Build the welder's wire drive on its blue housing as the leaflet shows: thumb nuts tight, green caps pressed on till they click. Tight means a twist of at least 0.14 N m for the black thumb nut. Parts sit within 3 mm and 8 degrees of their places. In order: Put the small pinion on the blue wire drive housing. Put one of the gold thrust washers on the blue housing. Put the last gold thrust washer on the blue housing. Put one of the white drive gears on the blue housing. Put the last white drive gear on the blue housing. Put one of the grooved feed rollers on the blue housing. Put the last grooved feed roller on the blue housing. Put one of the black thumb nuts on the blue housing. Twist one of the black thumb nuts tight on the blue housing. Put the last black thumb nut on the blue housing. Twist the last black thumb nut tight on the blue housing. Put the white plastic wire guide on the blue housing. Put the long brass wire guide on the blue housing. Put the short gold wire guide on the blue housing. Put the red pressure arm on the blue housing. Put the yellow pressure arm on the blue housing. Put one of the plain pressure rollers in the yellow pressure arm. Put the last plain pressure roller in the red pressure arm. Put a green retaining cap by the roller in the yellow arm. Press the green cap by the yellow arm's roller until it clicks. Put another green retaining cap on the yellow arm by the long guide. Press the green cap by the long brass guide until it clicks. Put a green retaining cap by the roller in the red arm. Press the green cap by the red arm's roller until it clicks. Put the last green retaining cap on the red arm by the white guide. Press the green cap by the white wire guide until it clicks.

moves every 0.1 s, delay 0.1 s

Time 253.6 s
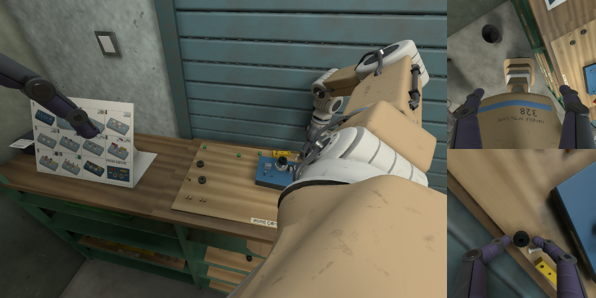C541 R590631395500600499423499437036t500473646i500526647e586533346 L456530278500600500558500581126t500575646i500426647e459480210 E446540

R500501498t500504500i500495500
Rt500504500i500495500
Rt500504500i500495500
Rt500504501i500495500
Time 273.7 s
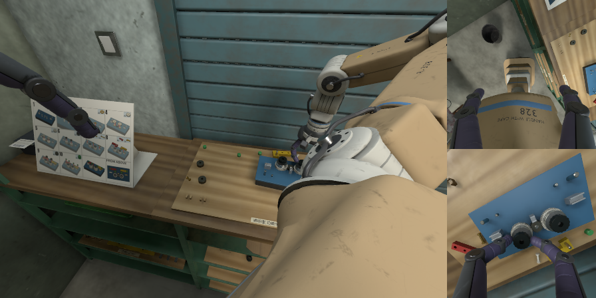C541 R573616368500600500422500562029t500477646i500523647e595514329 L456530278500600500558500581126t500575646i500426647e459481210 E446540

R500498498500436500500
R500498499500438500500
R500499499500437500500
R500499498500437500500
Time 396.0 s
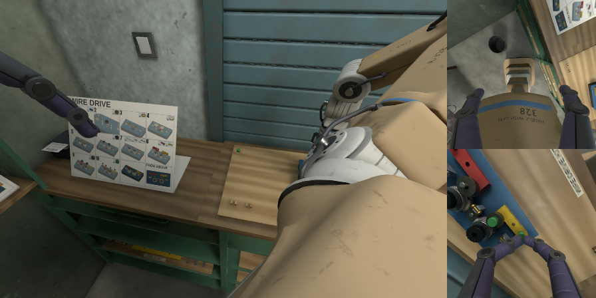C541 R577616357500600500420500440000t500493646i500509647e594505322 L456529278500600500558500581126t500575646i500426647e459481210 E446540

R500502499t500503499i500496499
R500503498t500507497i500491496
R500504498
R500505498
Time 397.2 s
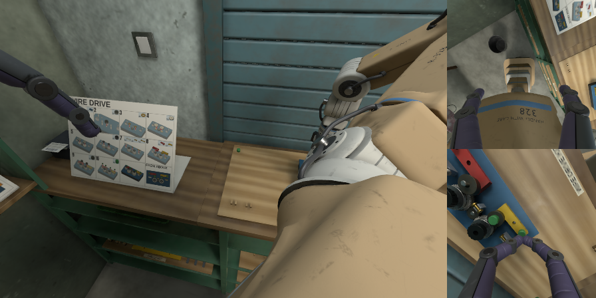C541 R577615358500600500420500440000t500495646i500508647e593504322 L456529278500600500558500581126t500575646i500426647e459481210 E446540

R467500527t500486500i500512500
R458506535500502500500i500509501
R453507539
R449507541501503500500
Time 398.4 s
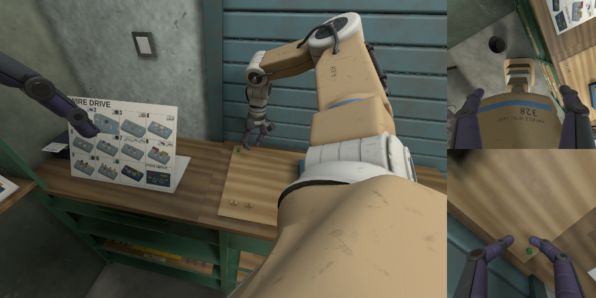C541 R530620397501600499415500448025t500479646i500520647e557523357 L456529278500600500558500581126t500575646i500426647e459480210 E446540

R479503514502500501500
R488502508
R494500503501500501500
hold
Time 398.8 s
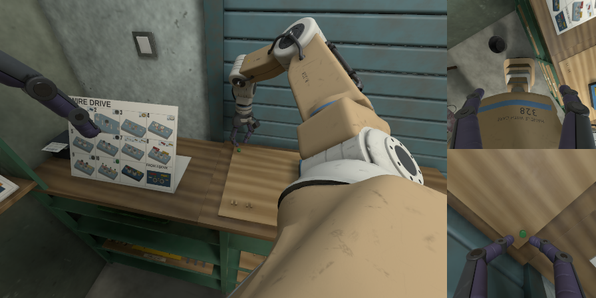C541 R521622405501600500415500448025t500479646i500520647e544526359 L456529278500600500558500581126t500575646i500426647e460480210 E446540

R500498498
hold
hold
hold
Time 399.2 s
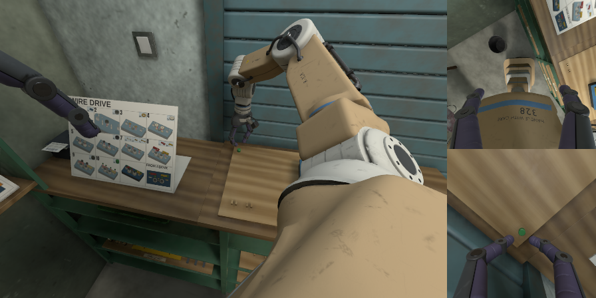C541 R520623405500600500415500448025t500479646i500520647e544526359 L456529278500600500558500581126t500575646i500426647e460480210 E446540

hold
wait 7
R499507498
R498517499
R499520499
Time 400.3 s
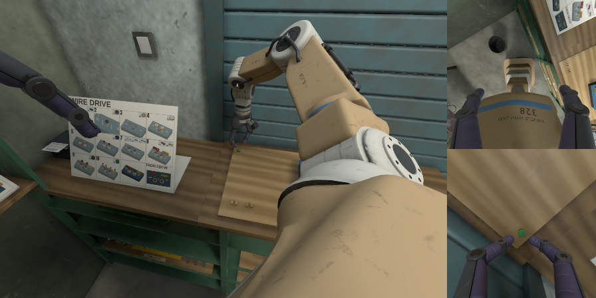C541 R520625405500600500415500448025t500479646i500520647e543527359 L456529278500600500558500581126t500575646i500426647e460480210 E446540

R500515499
R500510498
R500505498t500505500i500495500
R501502498
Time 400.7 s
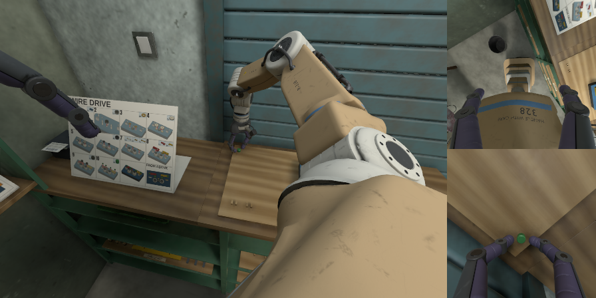C541 R520632405500600500415500448024t500479646i500520647e541531360 L456529278500600500558500581126t500575646i500426647e460480210 E446540

Ri500495500
Rt500505500i500495500
Ri500494500
Rt500505500i500494500
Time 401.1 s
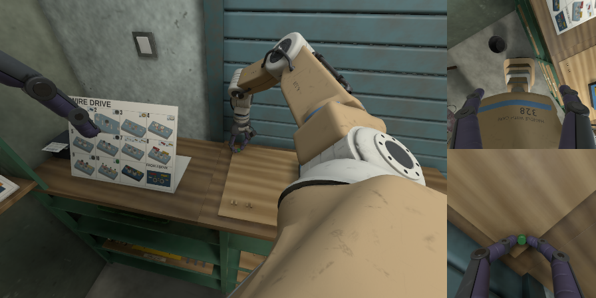C541 R520632405500600500415500448014t500485646i500516647e541532360 L456529278500600500558500581126t500575646i500426647e460480210 E446540

Rt500501499i500495498
R501500499t500505498i500490496
Rt500508496i500486493
hold
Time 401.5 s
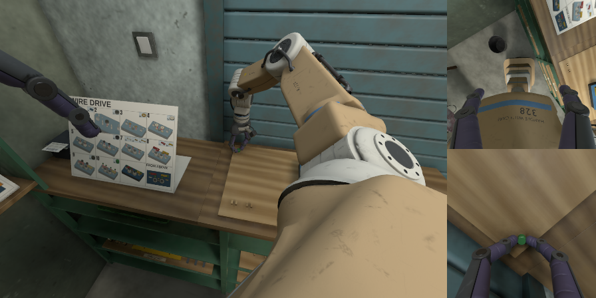C541 R520632405500600500415500448011t500486646i500514647e541532360 L456529278500600500558500581126t500575646i500426647e460480210 E446540

Rt500509497i500487495
R501497497
R505491495
R512483491t500507497i500489496
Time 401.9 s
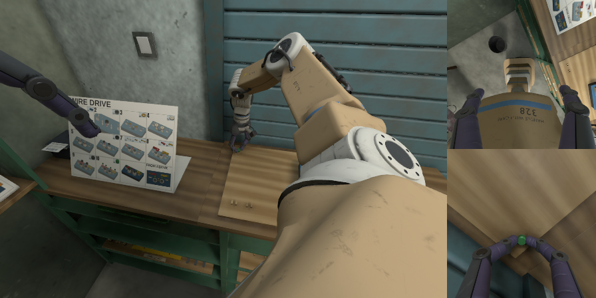C541 R520632405500600500415500448010t500487646i500514646e541532360 L456529278500600500558500581126t500575646i500426647e460480210 E446540

R527480483t500504498i500493498
R539481476500501500500
R541485474t500505498i500492497
R535488477t500506498i500490497
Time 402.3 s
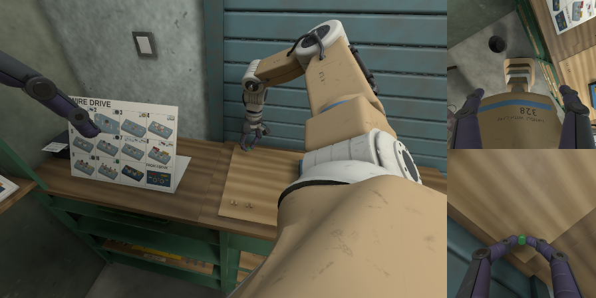C541 R532625398499600501414500448011t500486646i500514647e556527358 L456529278500600500558500581126t500575646i500426647e460480210 E446540

R531489480t500507497i500489496
R531489481t500508497i500487495
R530489481t500509497e528498486
R531489480e521484484
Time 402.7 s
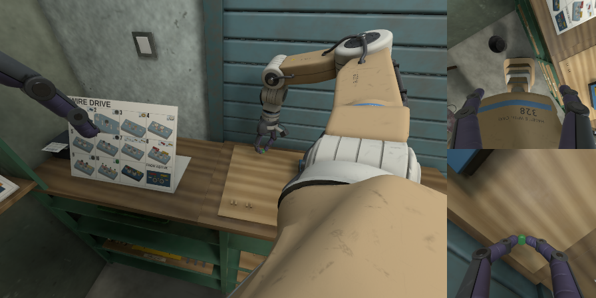C541 R544622391499600500414499448010t500486646i500514647e574529352 L456529278500600500558500581126t500575646i500426647e459480210 E446540

R532489479500501499500t500508497i500488495
R536489477t500504498i500493497
R546485472499501499500i500494498
R554482467
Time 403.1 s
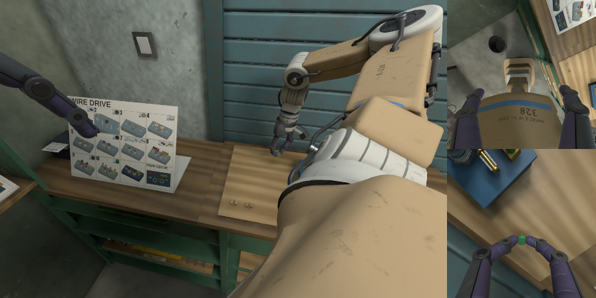C541 R558617383500600501414500449011t500486646i500514647e583520344 L456529278500600500558500581126t500575646i500426647e459480210 E446540

R558481464500501500500
R559483464500501500500
R558487465499501500500
R559490465t500504499
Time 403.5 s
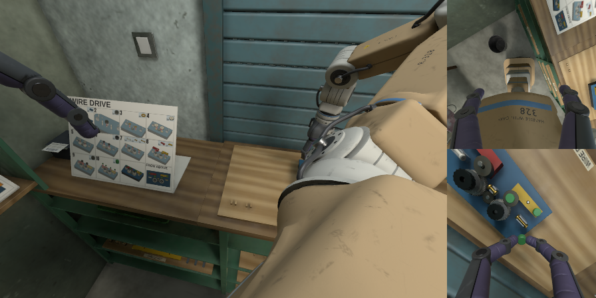C541 R582611369500600501413500450011t500486646i500514647e592507327 L456529278500600500558500581126t500575646i500426647e459480210 E446540

R554494467499501499500
R547498471
R539502476
R528505483
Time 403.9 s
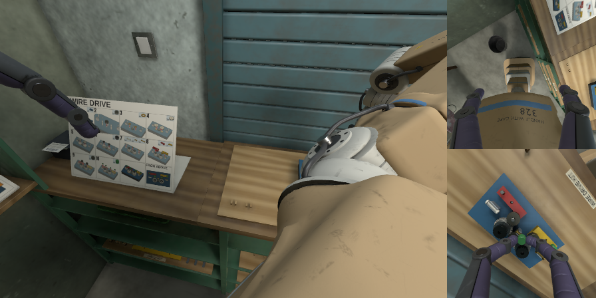C541 R603610357500600500413500451011t500486646i500514647e597503313 L456529278500600500558500581126t500575646i500426647e459481211 E446540

R514508491
R504508496
hold
R499500499
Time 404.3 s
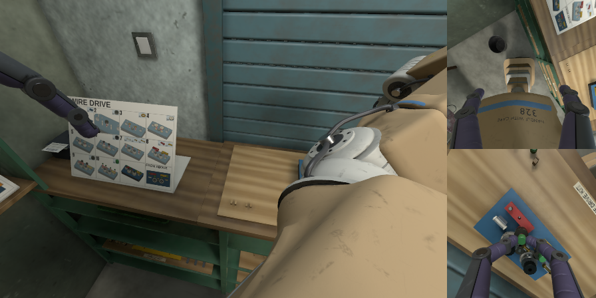C541 R608613353500600500413500451011t500486646i500514647e599505311 L456529278500600500558500581126t500575646i500426647e459481210 E446540

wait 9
R500499499
hold
hold
hold
hold
hold
hold
R500499499
R500501500501501501500
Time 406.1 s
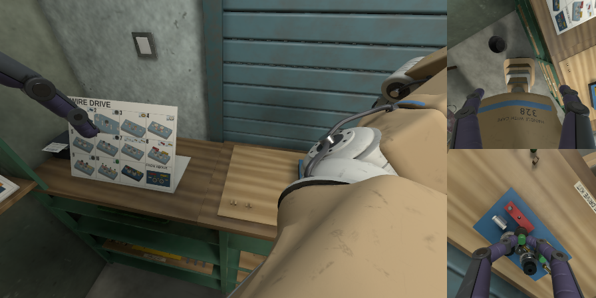C541 R608613354501600500413500451011t500486646i500514647e599505312 L456529278500600500558500581126t500575646i500426647e459481210 E446540

R500502500
R501503499
R501504499
R500505499
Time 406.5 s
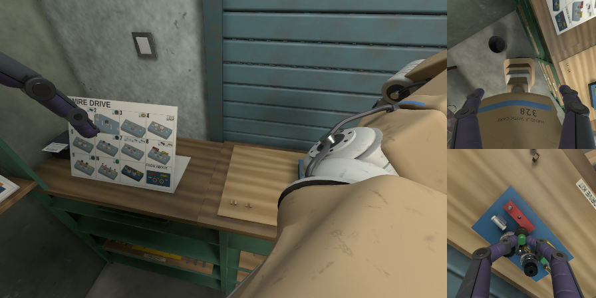C541 R608615354500600500412500452011t500486646i500514647e600506312 L456529278500600500558500581126t500575646i500426647e459481210 E446540

R500504499
hold
hold
Rt500505498i500494498
Rt500502499i500497499
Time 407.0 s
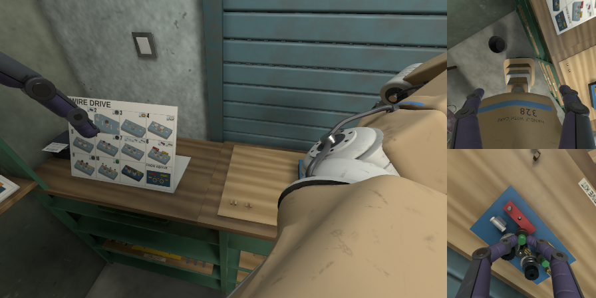C541 R608617354500600500412500452011t500486646i500514647e600507313 L456529278500600500558500581126t500575646i500426647e459481211 E446540

Rt500499500i500501500
Rt500497500i500503500
Rt500495500i500505500
hold
R500498498t500497500i500502500
hold
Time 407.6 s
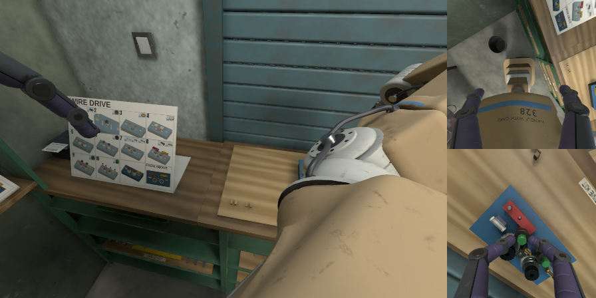C541 R608617354500600500412500452021t500481646i500519647e600507313 L456529278500600500558500581126t500575646i500426647e459481210 E446540

hold
R500497499
R500496499
R500492499
R500488498t500504500i500496500
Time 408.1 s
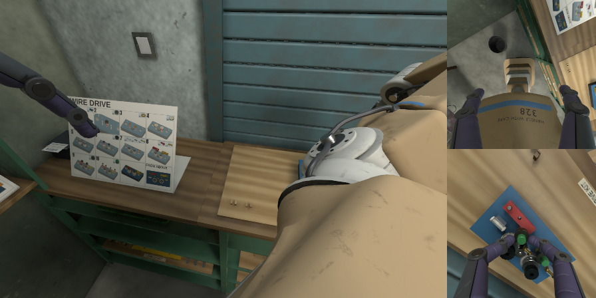C541 R608616354500600500412500452022t500480646i500519647e600507312 L456529278500600500558500581126t500575646i500426647e459481210 E446540

R500488498t500505500i500494500
R499492499t500505500i500494500
R499496499t500505500i500494500
Rt500505500i500494500
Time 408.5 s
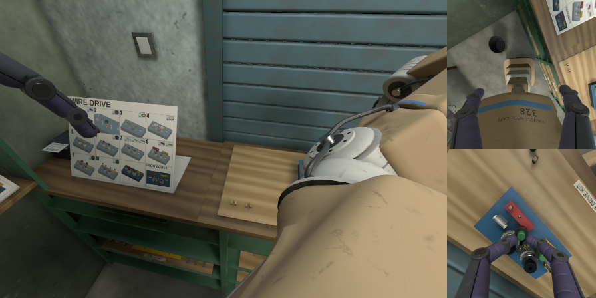C541 R608613354500600501412500452013t500485646i500515647e599505311 L456529278500600500558500581126t500575646i500426647e459481211 E446540

Rt500505500i500494500
R500500499t500505500i500494499
Rt500505500i500494499
R500500499t500501500i500498499
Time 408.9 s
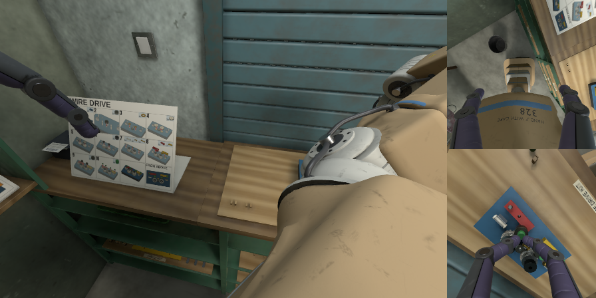C541 R608613354500600500412500452001t500491646i500508647e599505311 L456529278500600500558500581126t500575646i500426647e459481210 E446540

R500501498t500507497i500489495
R500502498t500505498i500492497
R500503499t500506497i500491496
R500503499t500503499i500495499
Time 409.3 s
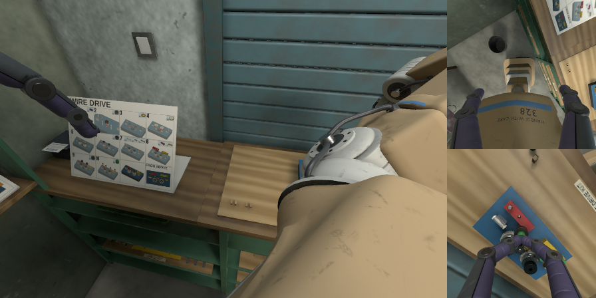C541 R608614354500600500412500452000t500493646i500505646e599505311 L456529278500600500558500581126t500575646i500426647e459481210 E446540

R500504499t500505498i500493498
R500506499i500492497
hold
hold
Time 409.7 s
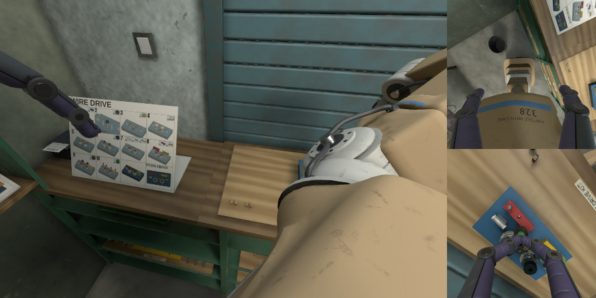C541 R608614355500600501412500452000t500493646i500505646e600506312 L456530278500600500558500581126t500575646i500426647e459481211 E446540

R500499499
R501492498
R502487494500499500500t500501499i500498499
R504485486500498500500t500492500i500508500
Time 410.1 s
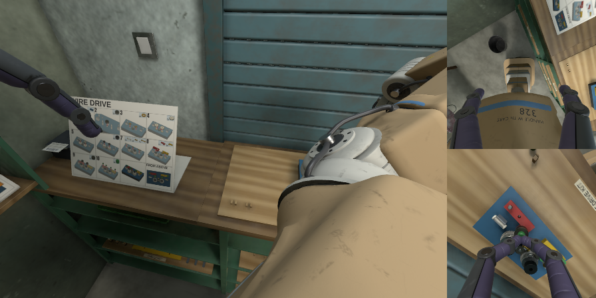C541 R608613354500600500412500452000t500493646i500505646e599505311 L456530279500600500558500581126t500575646i500426647e459481211 E446540

R510493472500495500500t500487500i500514500
R516505460500492500500t500488500i500514501e500492484
R520514450500490500500e492488496
R522516446500488500500e491489502
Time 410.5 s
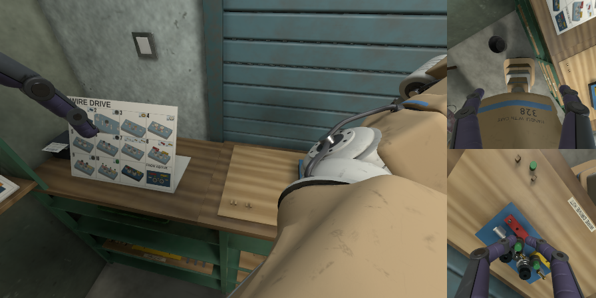C541 R612611344500600500416500446018t500481646i500516646e599501305 L456529278500600500558500581126t500575646i500426647e459481211 E446540

R522515446500488500500i500502500e497497499
R520514450500489500500e504504495
R517513458500491500500e506507499
R514510466500494500500e505507505
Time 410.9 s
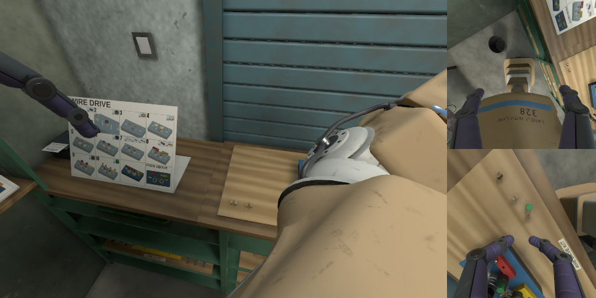C541 R621618323499600500426500433024t500479646i500520647e597499304 L456529278500600500558500581126t500575646i500426647e459481211 E446540

R509507478500497499500e503507508
R504505487500498499500e503506506
R501503494e502504504
hold
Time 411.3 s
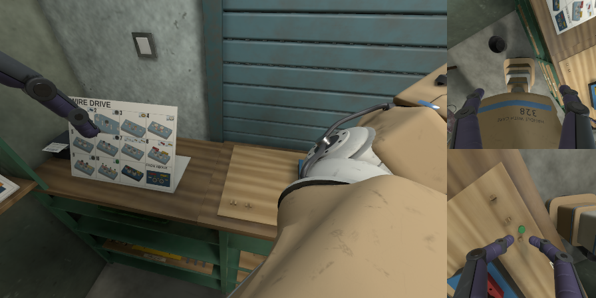C541 R625622313500600500431500428025t500479646i500521647e598501305 L456530278500600500558500581126t500575646i500426647e459481211 E446540

R500499499
hold
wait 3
R500508499
R500517500
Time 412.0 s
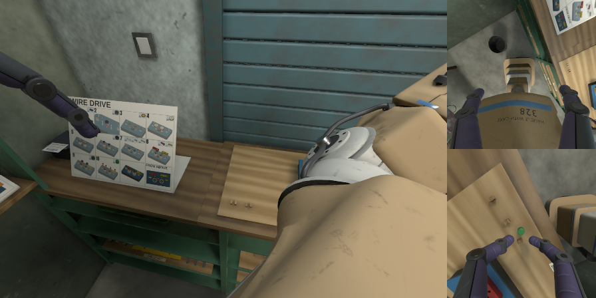C541 R625623313500600500431500428025t500479646i500521647e599502306 L456530278500600500558500581126t500575646i500426647e459481211 E446540

R500519500
R500517499
R500511499
R500506499t500504500i500495500
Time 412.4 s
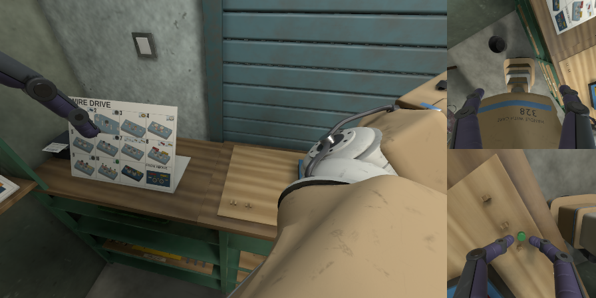C541 R625631313500600500431500428025t500479646i500521647e602508307 L456530278500600500558500581126t500575646i500426647e459481211 E446540

R500502499
R500501499t500504500i500495500
R500500499t500504500i500495500
Rt500504500i500495500
